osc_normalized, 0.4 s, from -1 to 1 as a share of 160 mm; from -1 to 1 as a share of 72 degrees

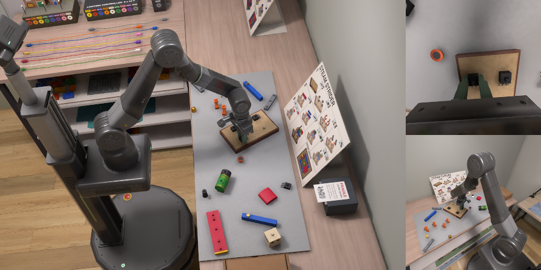R 574 42 49, 0 0 -100, -44 90 0, 21. Base. Camera 524 -1143 1548, -6 63 -77, 99 -5 -12

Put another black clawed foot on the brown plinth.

[0.002, -0.002, 0.022, 0.001, 0.001, 0.002, 0.43, 0.000, 0.000, 0.000]
